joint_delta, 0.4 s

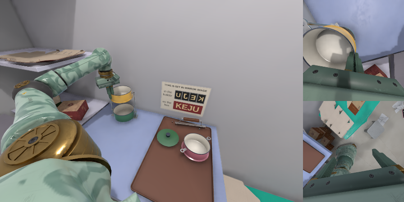R joints 124 57 -91 117 -113 126 -162, 405 -248 269, 0 0 -100, 0 -100 0, 110. L joints 108 106 -86 89 133 -127 -61, 280 661 172, 1 0 -100, -100 -2 -1, 3. Torso joints 299. Base. Head 54 33. Camera 134 73 505, 49 68 -54, 81 -59 0

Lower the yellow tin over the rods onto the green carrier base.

R500501500501500500500500 L503508464507466557466497 B500500500
